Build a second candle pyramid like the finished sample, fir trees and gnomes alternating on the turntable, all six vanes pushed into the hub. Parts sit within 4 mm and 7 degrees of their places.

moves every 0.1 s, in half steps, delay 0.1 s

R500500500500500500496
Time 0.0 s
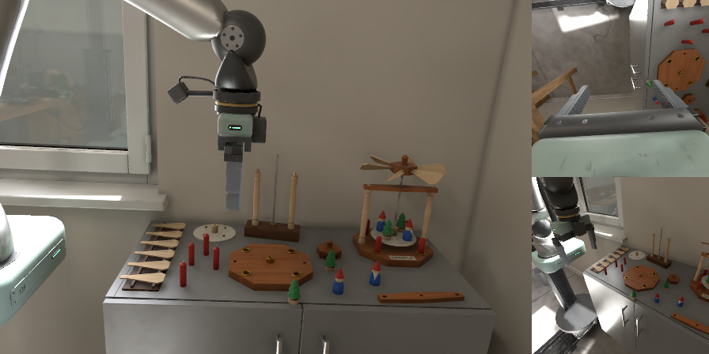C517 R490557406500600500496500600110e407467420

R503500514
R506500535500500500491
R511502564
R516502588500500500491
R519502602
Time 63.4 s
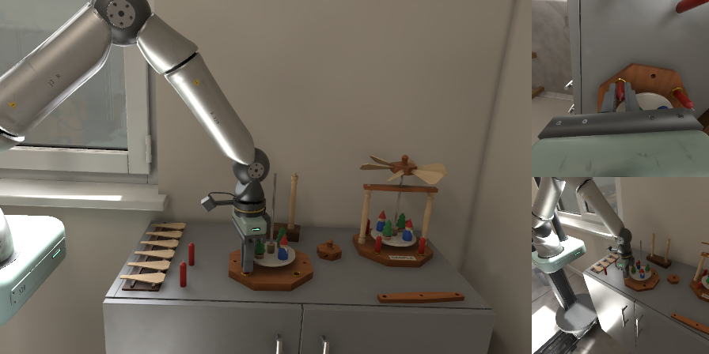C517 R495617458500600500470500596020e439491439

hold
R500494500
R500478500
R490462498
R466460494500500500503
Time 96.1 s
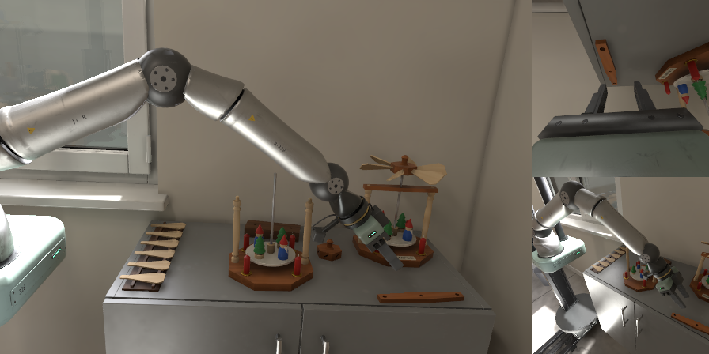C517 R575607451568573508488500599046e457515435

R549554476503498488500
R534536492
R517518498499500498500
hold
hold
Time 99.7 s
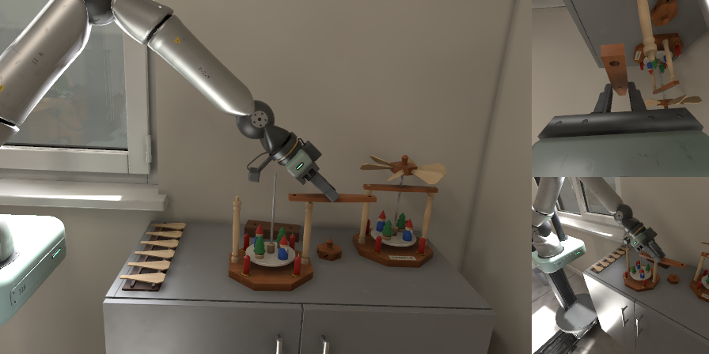C517 R538572463574566506493499600027e423482451

R434444523
R451458517500502500500
R468472511
R485486505
R496496502
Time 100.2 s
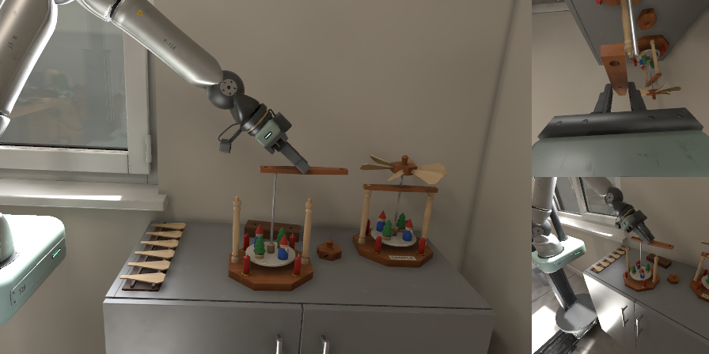C517 R524560468575567505494500600027e405474454

hold
hold
R485500505
R466502512
R445502520
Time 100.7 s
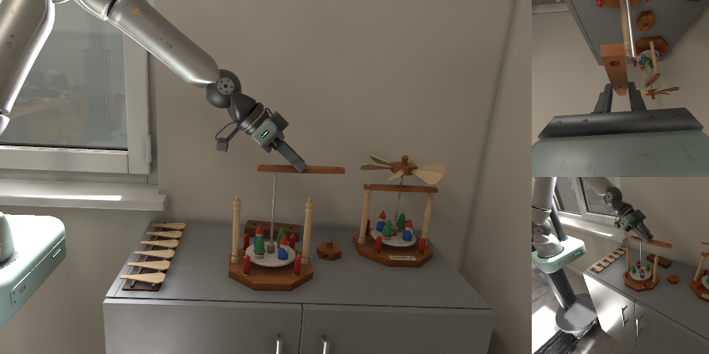C517 R522560469574567505494500600027e403474455

R437502522
R448506516
R468512511
R487510504
hold
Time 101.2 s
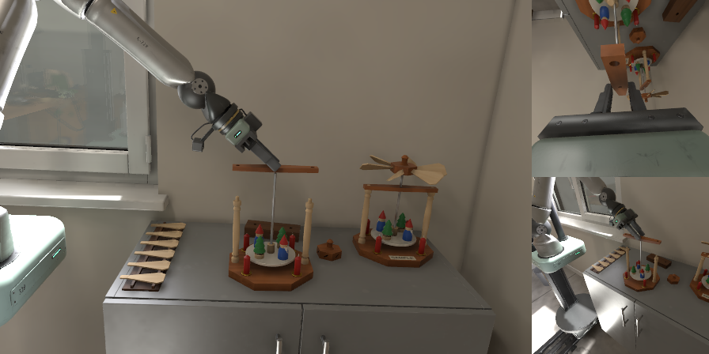C517 R509562473574567504494500600027e391473460

hold
hold
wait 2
R500502500
R500506500
R500510500
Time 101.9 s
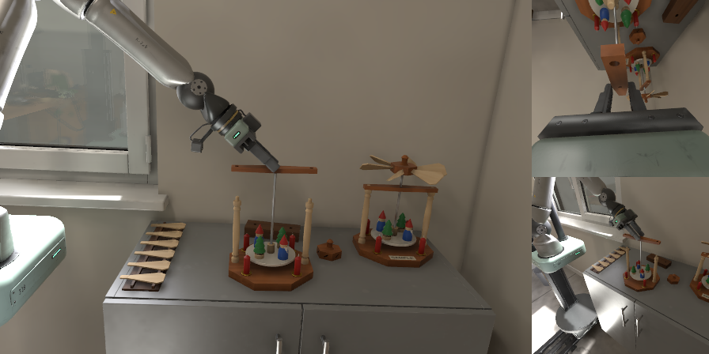C517 R509563473574567504494500600027e391473460

R500512500
R500514500
R500500500
hold
hold
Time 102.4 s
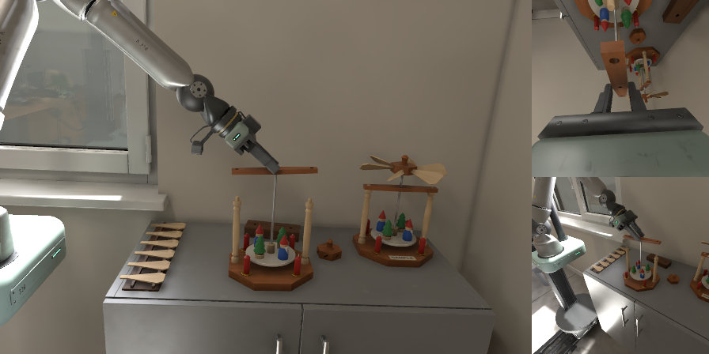C517 R509563473575566505494500600027e391473461

hold
hold
hold
R504488507
R508474516
R518466536
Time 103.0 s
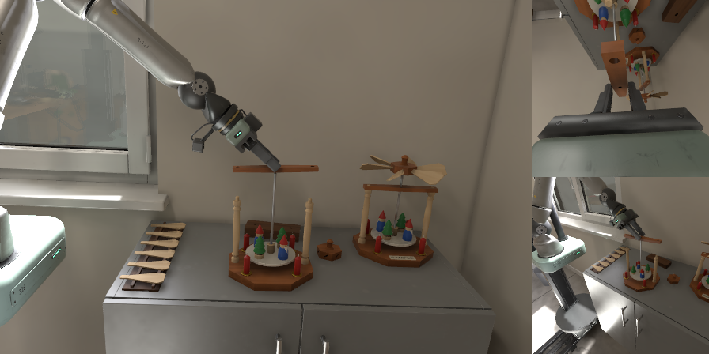C517 R510562474574567504494500600027e391473460

R528464553
R525472552
R518478536
R509488518500500500500
hold
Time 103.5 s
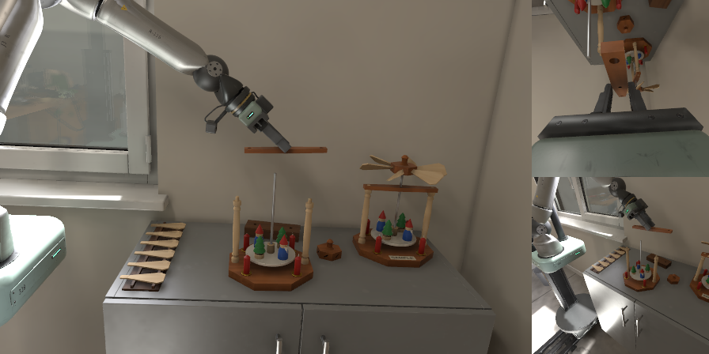C517 R515554485574567504494500600027e392476465

hold
hold
R495508485
R488516470499500503500
R478524455500500504500
R474532446500502504500
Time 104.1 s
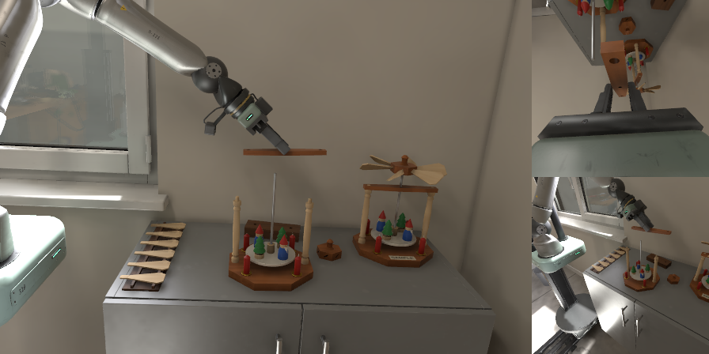C517 R514556482574567504494500600027e392475464

R478532455500502504500
R487526473
R495514489
hold
hold
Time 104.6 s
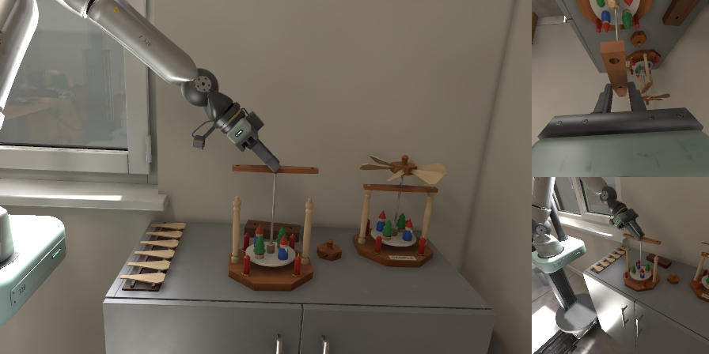C517 R509563473572570503495500600027e392472459

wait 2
R500502500
R500506500
R500510500
R500510500
R500510500
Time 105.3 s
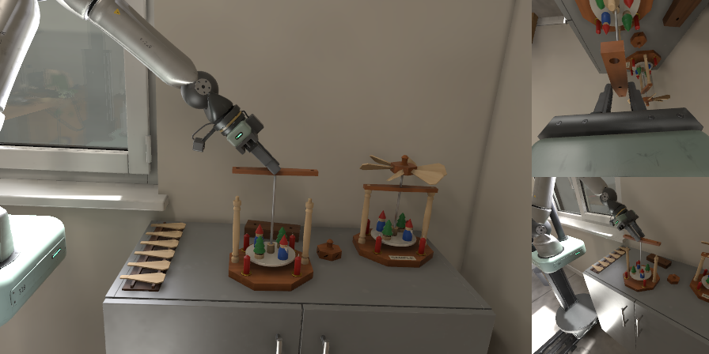C517 R509564473572569503495500600027e393473459

R500510500500498500500
R500508500
hold
hold
hold
R500514500
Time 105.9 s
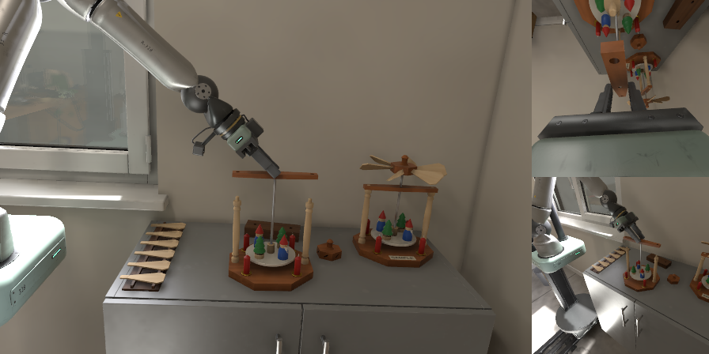C517 R509566473572569504494500600027e394473460

R501528502
R503536501
R502536499
R500532500
R500524500
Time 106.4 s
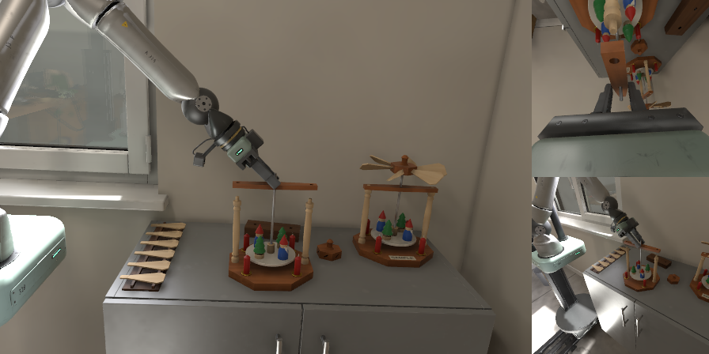C517 R510573473572569504495500600027e398475462

R500512500
hold
hold
hold
R500502500
R500504500
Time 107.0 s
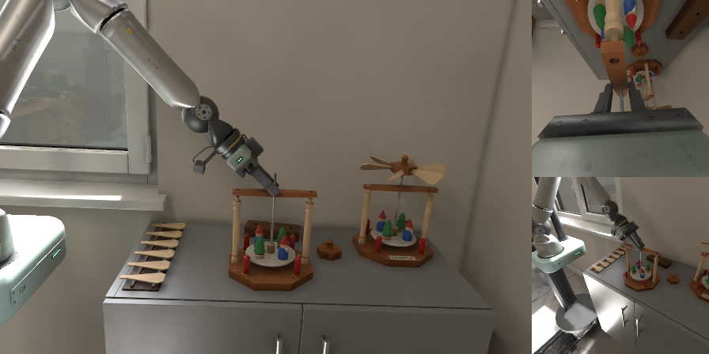C517 R510576473572569504495500600027e399477463

R500508500
R498510501
R500510500
R500510500
R500512500
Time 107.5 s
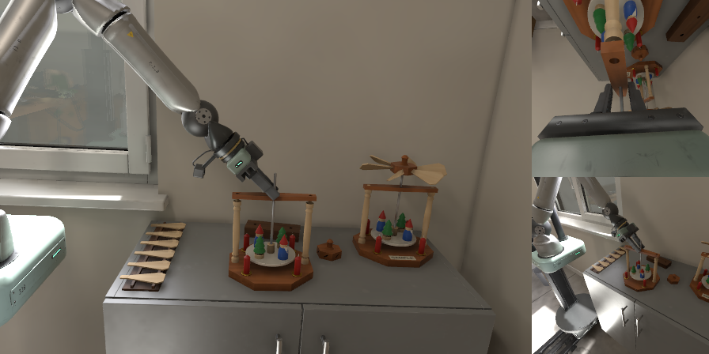C517 R510579473572569504495500600027e400477464

R500510500
R500506500
hold
hold
R500502500500500500510
hold
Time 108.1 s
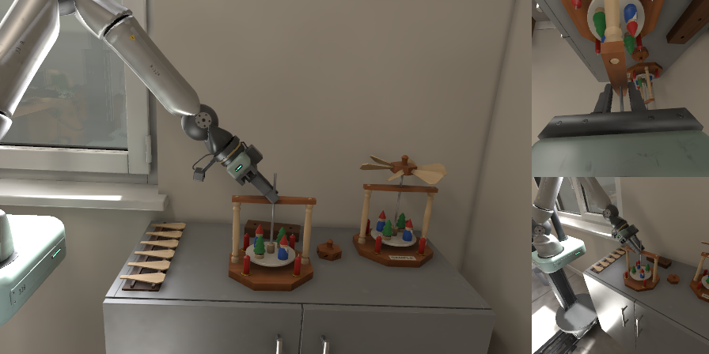C517 R510580473572569504495500600027e401478465

hold
hold
R494492501
R479478499
R466468503
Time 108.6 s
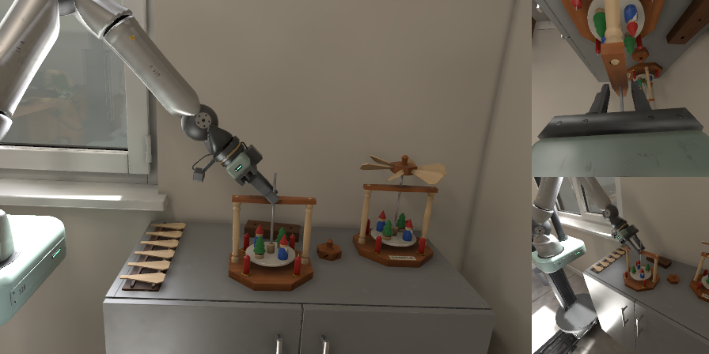C517 R509580473572569504495500600037e401478465

R460466513
R472482534
R499518563
R522544587
R530554592
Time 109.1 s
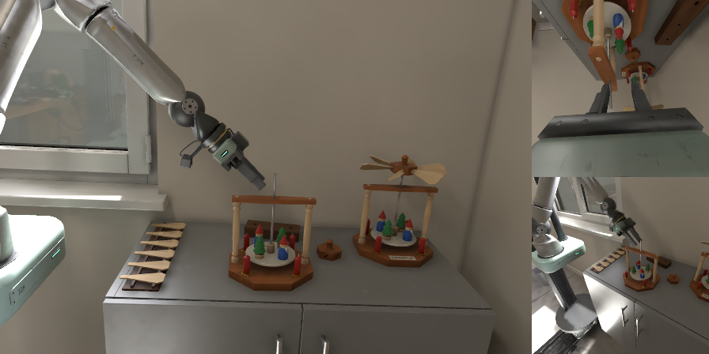C517 R503576480572569504494500600037e391478469

R530552588500506504508
R532556584502516513500
R542556564502524519510
R564552522503530525500
R585548487506532526510
